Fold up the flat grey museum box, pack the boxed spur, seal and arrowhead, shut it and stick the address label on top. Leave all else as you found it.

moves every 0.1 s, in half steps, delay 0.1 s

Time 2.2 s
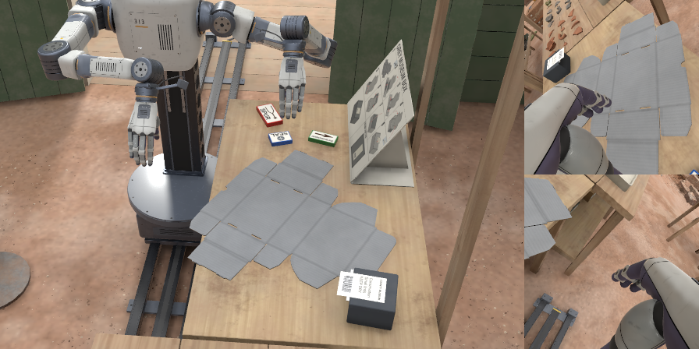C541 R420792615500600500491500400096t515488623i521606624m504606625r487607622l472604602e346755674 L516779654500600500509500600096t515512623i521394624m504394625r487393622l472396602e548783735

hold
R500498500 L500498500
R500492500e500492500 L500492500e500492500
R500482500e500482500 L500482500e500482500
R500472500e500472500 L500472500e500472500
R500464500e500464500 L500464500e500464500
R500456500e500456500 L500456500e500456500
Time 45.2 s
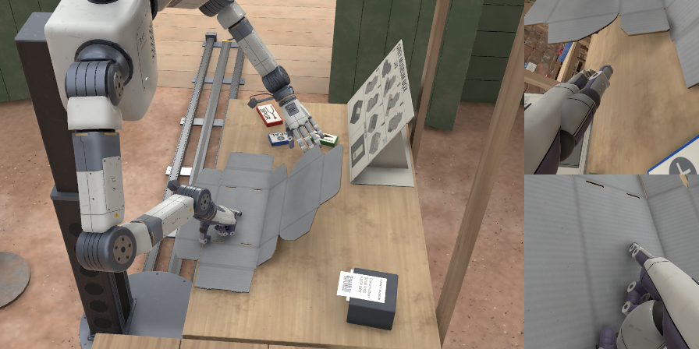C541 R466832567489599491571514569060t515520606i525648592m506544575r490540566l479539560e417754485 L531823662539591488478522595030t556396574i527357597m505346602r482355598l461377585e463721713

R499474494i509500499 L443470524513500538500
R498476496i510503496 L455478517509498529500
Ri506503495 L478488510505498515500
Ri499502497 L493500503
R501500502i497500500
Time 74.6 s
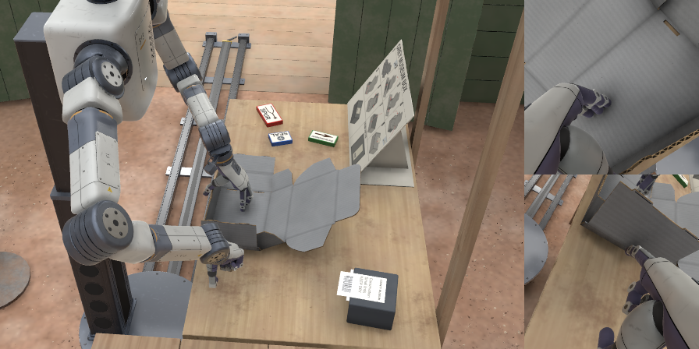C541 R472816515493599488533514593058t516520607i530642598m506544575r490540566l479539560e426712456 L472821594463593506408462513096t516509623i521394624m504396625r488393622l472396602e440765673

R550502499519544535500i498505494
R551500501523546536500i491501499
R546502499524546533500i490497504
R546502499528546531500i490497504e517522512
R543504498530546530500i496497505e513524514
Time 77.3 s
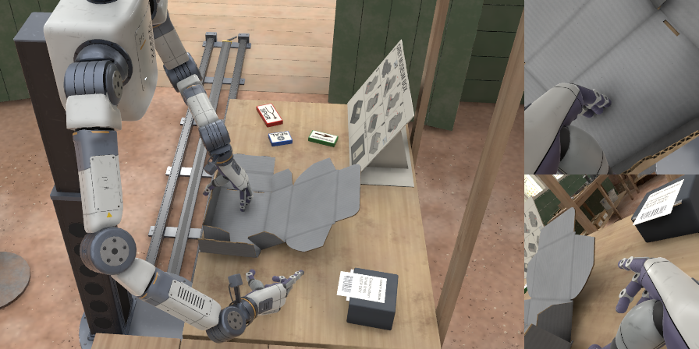C541 R503815519498531595600504501091t515495624i522617619m504585625r487565618l478551601e420749478 L472821594462593505408462513096t516509623i521394624m504396625r488393622l472396602e440765673

Rt500496499m500512499r501523500
Ri500495502r501511499l499515494
Rr500508499
hold
hold
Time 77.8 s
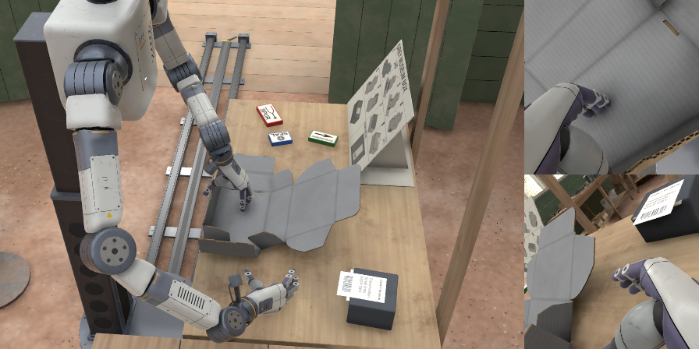C541 R503815519498531595600504501096t515488623i521606624m504606625r488606622l472603602e420749478 L472821594462593505408462513096t516509623i521394624m504396625r488393622l472396602e440765673

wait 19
Lm504476494
hold
hold
hold
hold
Lm503476495
hold
hold
R513508529501496506500t500501500i500498500m500498500r500498500l500499501e509512514
R523514560500490509500e515522528 Lm503477495
R530514583500486509500i500499500e523530540 Lt499499501
R528510584499484507500e526530541 Lm504477496
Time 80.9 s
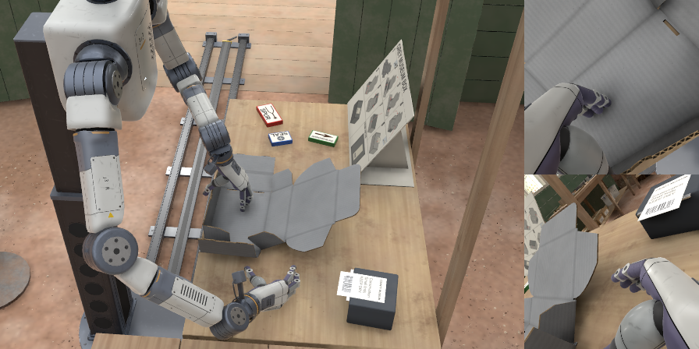C541 R505816526493531595600508505096t515489623i521604624m504604625r488605622l472603603e423752483 L472821594462592506408462513096t516509623i521394624m504396624r488393622l472396602e440765673

R523502587500480504500
R515498584501478502500
R487494572505480497500t500501501i500499501
R459492554513488494500i500500501 Lt500496501m504478496
R439492535516498492500t501502501 Lt500497500
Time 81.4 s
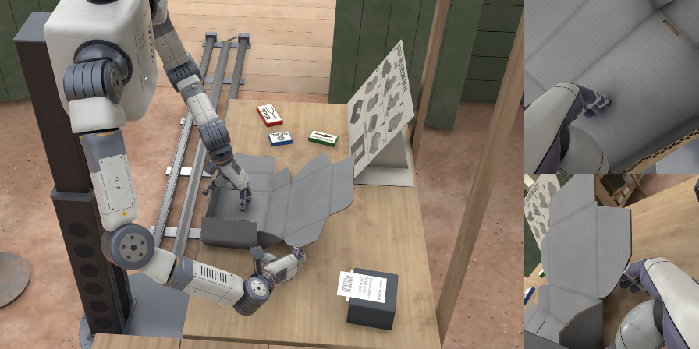C541 R505816546478529593597509521096t514489623i521605625m504604625r488605622l472603603e426756489 L472821594462592505408462513096t515511623i521394624m504396625r488393622l472396602e440765673

R437492525517506494500
R446494516
R458498513504504500500t502500500 Lm503476495
R469500510502504504500
R475500512500504504500
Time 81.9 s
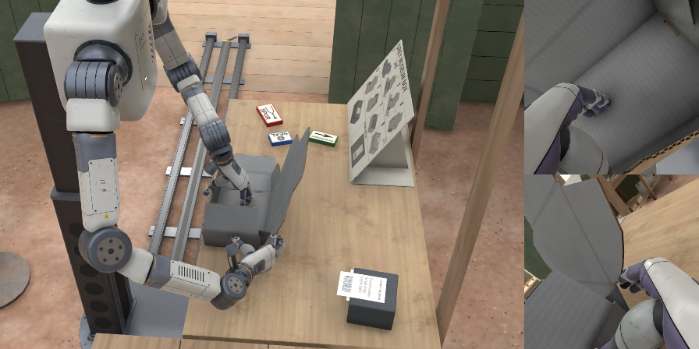C541 R492813551481521596598503519096t514491624i521603625m504604625r488605622l472603603e413757489 L472821594462593505408462513096t515509623i521394624m504397625r488393622l472396602e440765673

R478498515502506508500e473492488
R482494517501508511500
R490490516497512521500t502499499
R497486512491514528500i500501499
R503484512492518530500
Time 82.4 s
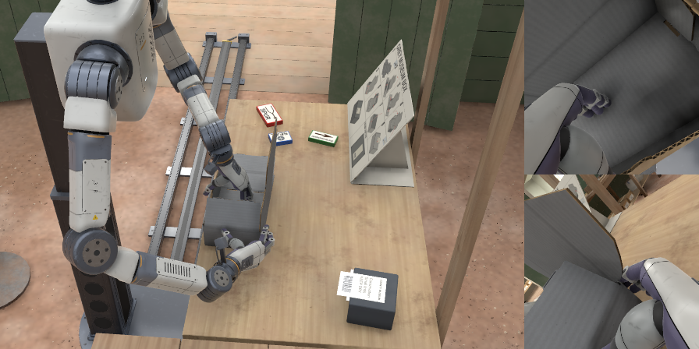C541 R487811554486521597598513512096t515490623i521603625m504604625r488605622l472603603e406753484 L472821594462593505408462513096t515509622i521394624m504396625r488393622l472396602e440765673

R507488515497524526500
R508496516500528515500t501503501i500503499
R505502515500528504500t501505501 Lm504475494
R501508513497522495500t501506501i501505498
R500512509493514490500t500505501 Lt500499500
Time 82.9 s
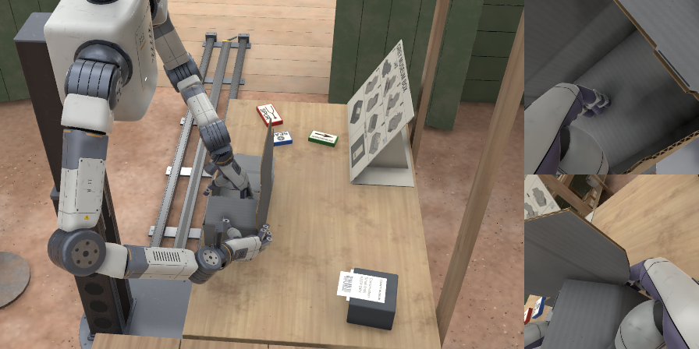C541 R488809557502522598596527492096t517490623i521604625m504604625r488605622l472603603e400752483 L472821594462593506408462513096t515509622i521394624m504396625r488393622l472396602e440765673

R500514504488498488500
R499516503483482486500t497503501
R502516499477472484500t495503501
R504518498475472485500t492503500 Lt500499501
R503516497482480489500t489502500
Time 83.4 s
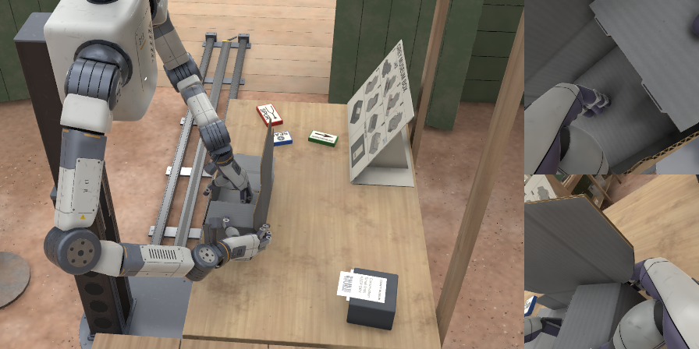C541 R488811557497533594599516498096t524494624i521605625m504604625r488605622l472603603e403752482 L472821594462592506408462513096t515509622i521394624m504396625r488393622l472396602e440765673

Rt487501500i500501500
Rt486502500
R502510499497498499500t484502499
Rt484502499
Rt483502499
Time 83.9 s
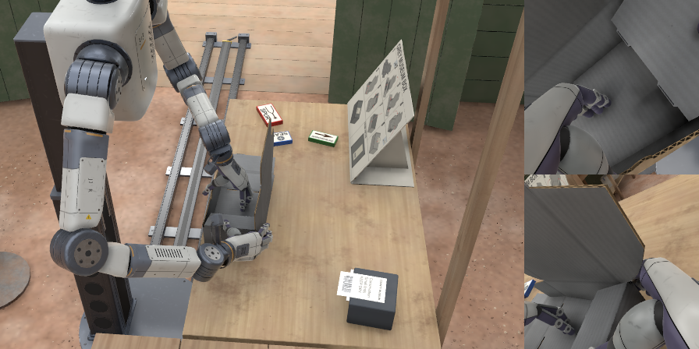C541 R487812557492538592599513503095t521494624i521606624m504604625r488605622l472603603e405751481 L472821594462592505408462513096t515510623i521394624m504396624r488393622l472396602e440765673

Rt484502499
Rt484503499i500499500 Lm503476495
Rt483503499
Ri500499500 Lm503477495
hold
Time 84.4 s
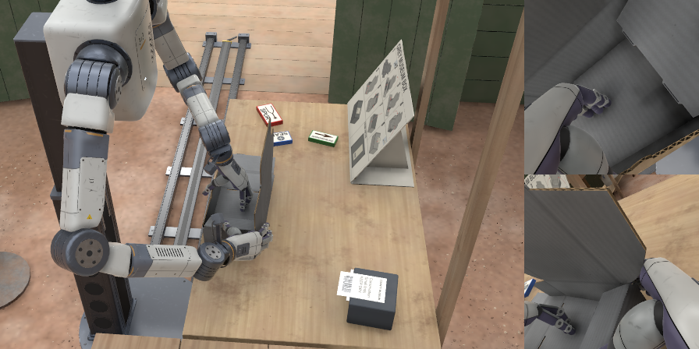C541 R487812557491538592599514504095t518494624i521604624m504604625r488605622l472603603e405750480 L472821594462593505408462513096t515510623i521394624m504396624r488393622l472396602e440765673

Rt484502498
Rt484503498i500499501
Rt483503498
Rt482503498
Rt484503498
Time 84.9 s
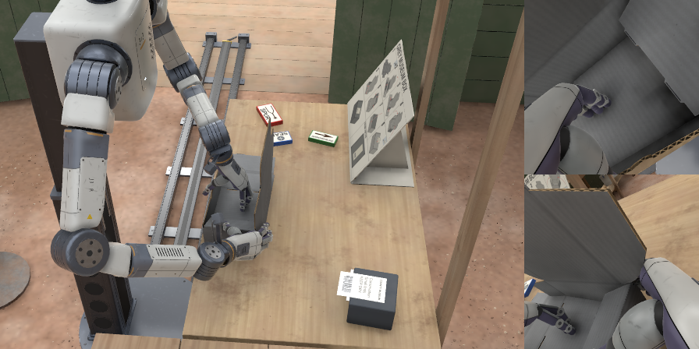C541 R487812557491538592599514503096t516493624i521604625m504604625r488605622l472603603e405750480 L472821594462593505408462513096t515510623i521394624m504396624r488393622l472396602e440765673

Rt487503498
Rt488502498
Lm503478496
Rt492501499
Ri499500500
Rt493501499
Rt495501499
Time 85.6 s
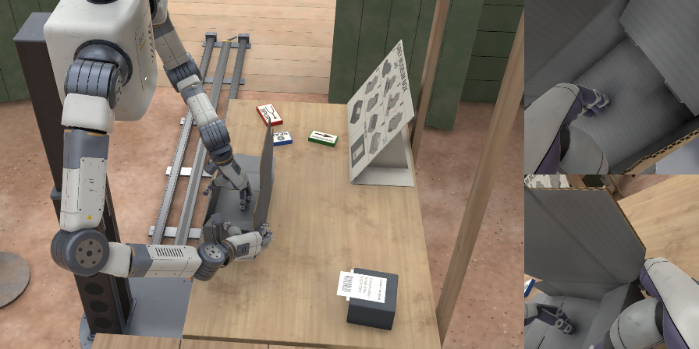C541 R487812557492538592599513503096t517493624i521604625m504604625r488605622l472603603e405751480 L472821594462593505408462513096t515510623i521394624m504396625r488393622l472396602e440765673

Rt495501499i500499500
hold
hold
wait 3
Ri501499500
R504510498i501498500 L503516501496500506500
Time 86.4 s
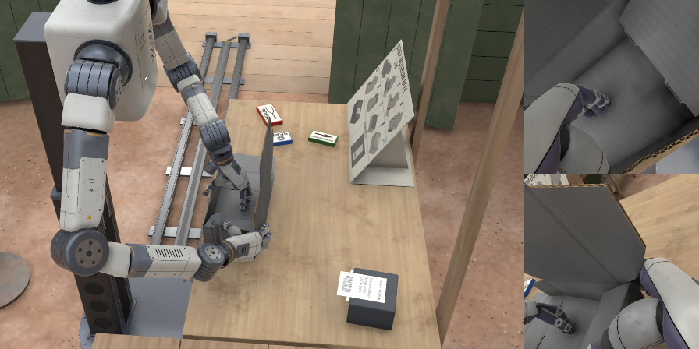C541 R487812557492538592599513504095t519494623i521603625m504604625r488605622l472603603e405751481 L472821594462592505408462513096t515510623i521394624m504396625r488393622l472396602e440765673

R504514498496500495500i501496501 L509496500489496496500
R503516497 L513484494481494487500
R501514497496500495500i500496501 L513480485474494481500m502486496
Rt491502500i499496501 L507482477469494477500m498509503
Ri499496501 L499486474469494475500m497515504
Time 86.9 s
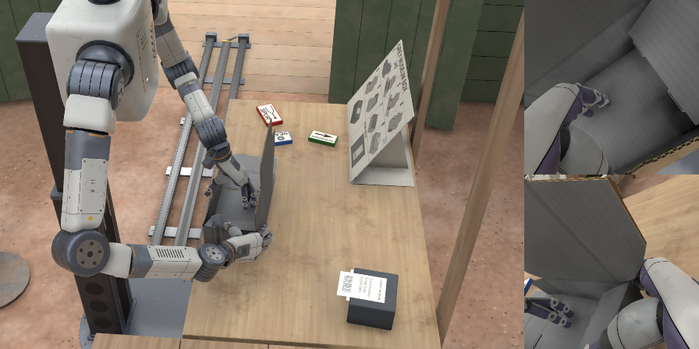C541 R488813557492540591599512503095t523492623i522599626m504604625r488605622l472603603e404751481 L474819591473596492404474513096t515510623i521394624m507374621r488393622l472396602e434765678

Ri499495501 L497486475470496474500t501498500m497515504
Rt491502500 L499484478472498473500m499510501
Ri499495501 L500482485473498471500
R499510498i499495501 L499482487475498470500t501499500m500503500e458492524
Ri500494501e502502504 L495482489476500467500
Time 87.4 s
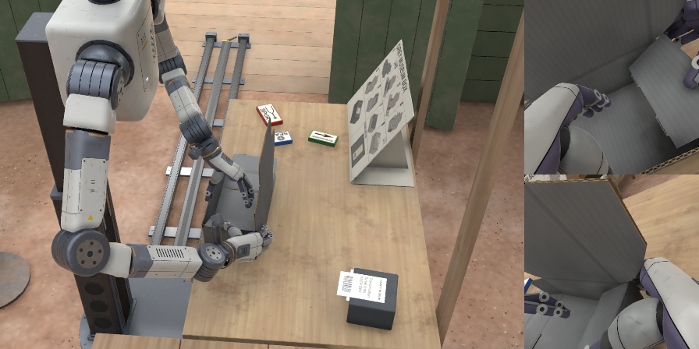C541 R488813557492540591599512503094t524492623i521597626m504604625r488605622l472603603e404751481 L475815586493595471401497514096t515509623i521394624m504392625r488393622l472396602e426764683

L494480492480502465500
Ri500495501 L494480496484502461500t502499501
Rt491502500 L493480499486500460500
Rt492503500i499495501 L489480490488500459500t502498501e442498494
Rt489503500 L486480474490500459500
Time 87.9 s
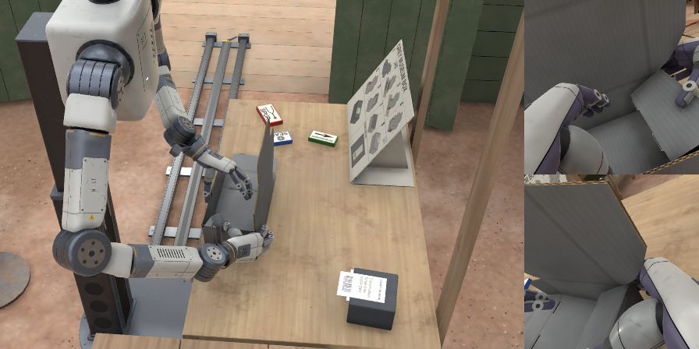C541 R488813557492540591599512503092t524492623i521594627m504604625r488605622l472603603e405751480 L474809584523586455406532513096t515511622i521394624m504393625r488393622l472396602e411762686

Rt489503500 L483484455494500468500
Rt490503501 L488494441498500486500
L496500444
Rt490503501i500496501 L499502465501500502500
Rt489503500
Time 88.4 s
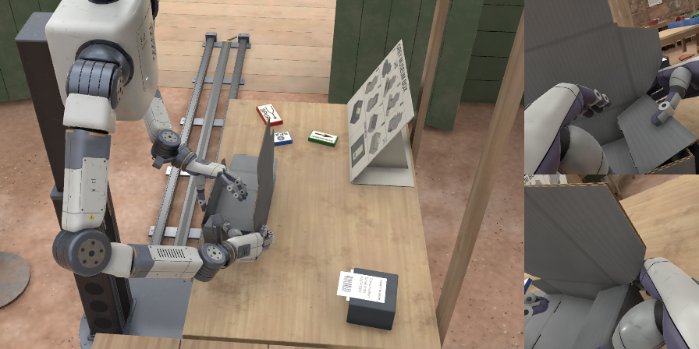C541 R488813557492540591599512503092t525492623i520594627m504604625r488605622l472603603e405750480 L471807573536580452413547512096t516511623i521394624m504393625r488393622l472396602e405765676

Rt488503500 L502500499
Ri500496500
Rt487503500i500497500
Lt500497500
Rt486503500i499498500
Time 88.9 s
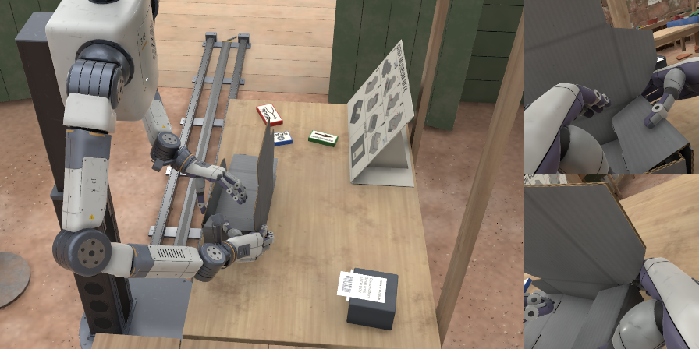C541 R488813557492540591599512503091t525493623i521595627m504604625r488605622l472603603e405750480 L471807573536580452412547512096t516511623i521394624m504393625r488393622l472396602e405765676

L504502498500500504500
Rt485503500 L508506494502500514500t500498501
R497512499497500495500i500497501 L511510490504500522500
Rt484503500 L510514489504500527500
L508516490505500529500
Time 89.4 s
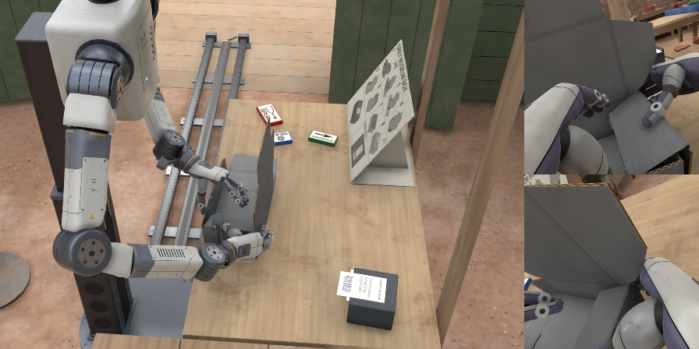C541 R488813557492540591599512503092t524493623i520595627m504604625r488605622l472603603e405750480 L472808572528584453408538513096t515512622i521394624m504393625r488393622l472396602e407766675

L507516492504500527500
Rt484503500i500496501 L506518495504500527500
Rt483504500 L505520497504500527500
R496514502i500497500 L505520497504500527500
Ri500498500 L503518497505500529500
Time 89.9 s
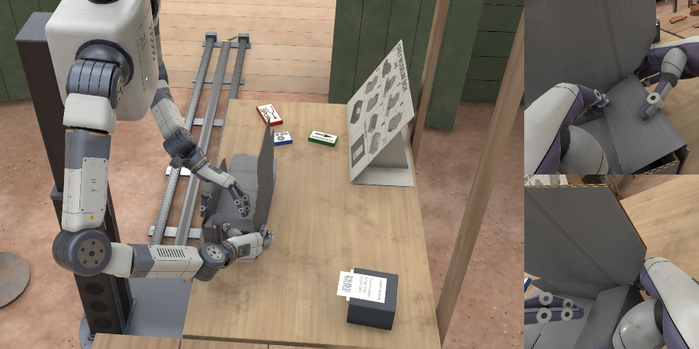C541 R488813557492541591599512503092t523492623i520595627m504604625r488605622l472603603e405750480 L472813570506590456402513514096t516510623i521394624m504393625r488393622l472396602e416767673

R496516502t483504500i500499500 L502518495505500529500
R497518499497498493500i500497501 L501518493505500531500t501497501e541504488
Ri500497501 L499524489506500532500e543504482
R498522496t483503499i500498500 L496536482508500540500e545506473
R498522496499500494500i501499500 L491544471509502544500t501497500m499502503e544508462
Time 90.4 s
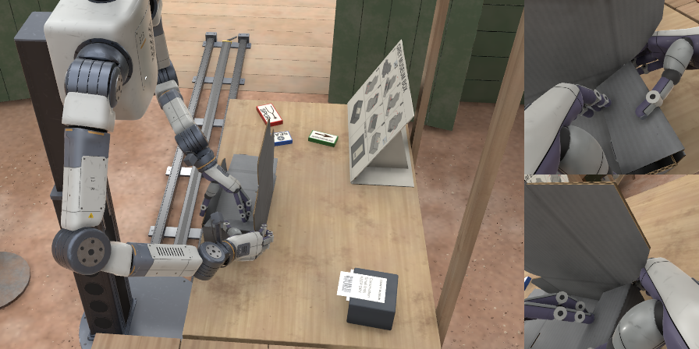C541 R488813557492542590599511503092t524493624i520596627m504604625r488605622l472603603e406750480 L472813570488590458401492512096t515511623i521394624m505392622r488393622l472396602e424768670

R498524496t483502499 L485548463513506538500m498504504
Rt480503499 L483554453519510531500m498505505
Rt480504500i500499500 L481552454524512524500i502502501m499506506
R507506492501500502500 L507504492501500502500t503494503i503508503m502514506r500505500l500504502
Lt503494503i506509503m503516506r500502500
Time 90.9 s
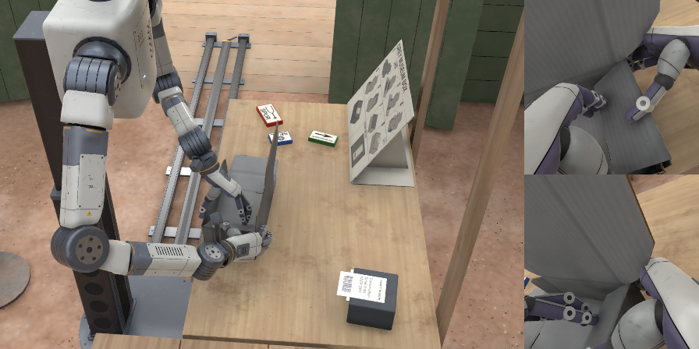C541 R488813557492541591599513503092t524493624i521597626m504604625r488605622l472603603e406750480 L472813566486593465401488507096t514510623i518393624m500390624r488394622l472396603e426770663

Rt481503499 Li504508503m503517504r500505500
Rt484503499i499498500 Lt500493502i501502500m502512501
Lt498493502
Li500499500m502501500
Rt486503499i500497501 Lt497490502i500501500m501498499r500502500l500502501
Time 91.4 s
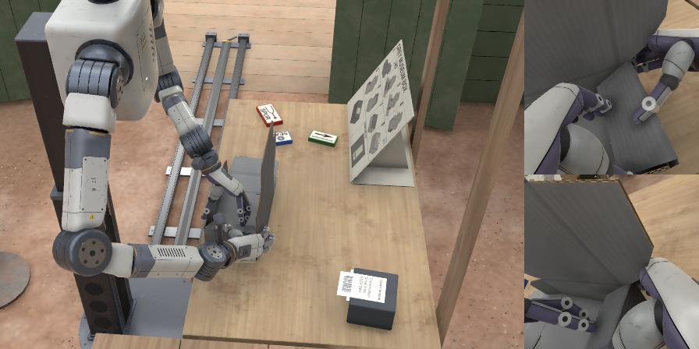C541 R489813556493541591599514502093t520492623i520596626m504604625r488605622l472603603e406749479 L473813566484591462401487509091t519507625i521403627m503400627r488399622l472399604e426769665

Lt497483502i500503500m501499499
Rt488503500i500496501 Lt497479502i500507501m501500500
Li500506501
Rt489502500 Lt498486501r500501500
Lt498489501i500502500m501501500
